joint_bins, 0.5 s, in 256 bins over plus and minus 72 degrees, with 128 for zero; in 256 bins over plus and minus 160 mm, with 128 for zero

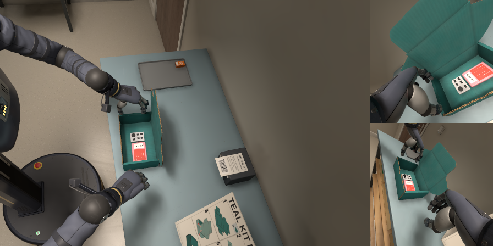R joints -3 64 -5 129 64 -55 -6, 435 -261 997, 15 4 -99, 74 66 14, 21, tips 15 29 125, 21 65 126, 4 65 126, -12 66 122, -27 68 109. L joints 33 19 -50 118 10 -99 52, 485 50 964, 0 -1 -100, -100 3 0, 68, tips 15 -6 124, 24 -88 125, 7 -88 125, -10 -40 66, -22 -39 60. Torso joints 778. Camera 429 -511 1873, 24 45 -86, 96 -25 14

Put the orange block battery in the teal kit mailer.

128 128 128 128 128 128 128 59 128 128 128 128 128 128 128 128 128 128 128 128 128 128 128 124 150 148 125 146 143 116 179 128 128 128 128 128 128 128 128 128 128 128 128 128 128 128 128
